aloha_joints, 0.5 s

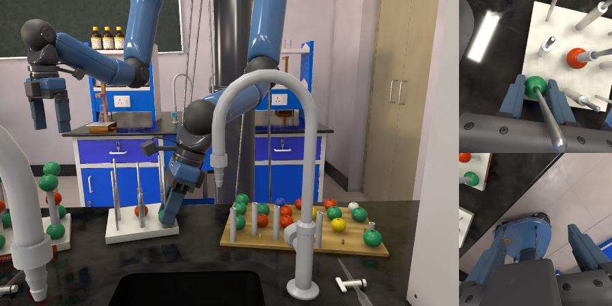R joints 5 11 103 0 -113 1, 487 -250 1002, 0 0 -100, -10 -99 0, 94. L joints -4 7 74 17 -66 131, 524 123 837, 25 -28 -93, -75 -66 0, 32. Torso joints 820. Base. Camera 1067 521 1135, -88 -40 -24, -41 91 -1
[-0.077, 0.122, 1.299, 0.292, -1.155, 2.289, 0.34, 0.086, 0.184, 1.794, 0.001, -1.979, 0.017, 1.00, 0.820, 0.000, 0.000, 0.000]

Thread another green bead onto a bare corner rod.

[-0.077, 0.123, 1.298, 0.291, -1.154, 2.291, 0.50, 0.086, 0.184, 1.795, 0.002, -1.979, 0.016, 1.00, 0.820, 0.000, 0.000, 0.000]
